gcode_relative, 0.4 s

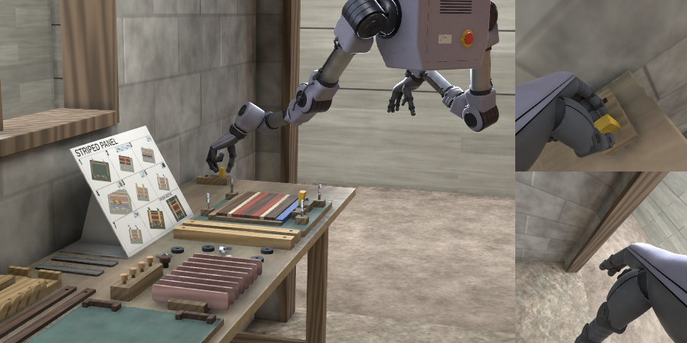R 480 -339 237, 0 0 -100, 100 0 0, 96, tips 15 -12 123, 26 105 124, 5 106 125, -16 106 122, -40 102 103. L 663 321 54, 0 0 -100, -73 -68 0, 26, tips 15 -26 124, 22 -67 125, 5 -68 125, -11 -40 66, -27 -38 60. Base. Camera -1678 1656 597, 83 -52 -20, -53 -85 1

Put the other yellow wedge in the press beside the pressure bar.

T2 G91 G1 X0.6 Y0.8 Z0.0 A0.0 B0.0 C0.0 S26.2
